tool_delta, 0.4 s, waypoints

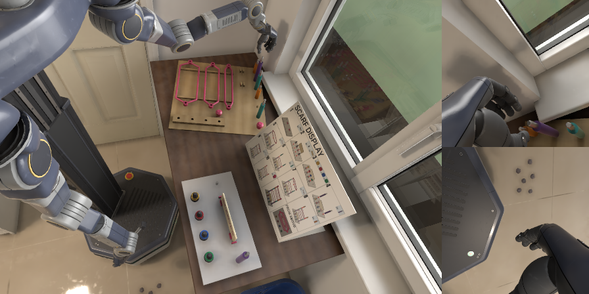R -326 1191 185, -76 58 29, 41 78 -48, 96, tips 15 -12 123, 21 106 124, 4 106 125, -13 107 122, -28 104 102. L 286 720 970, 0 100 -1, -90 -1 -43, 31, tips 15 -24 124, 21 -70 126, 4 -70 125, -12 -70 121, -28 -72 110. Base. Camera 1656, 10 85 52, 99 -12 0

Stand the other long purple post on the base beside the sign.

R500500500t500500500 L506500578500500500501t500500500l500500500 B500500500
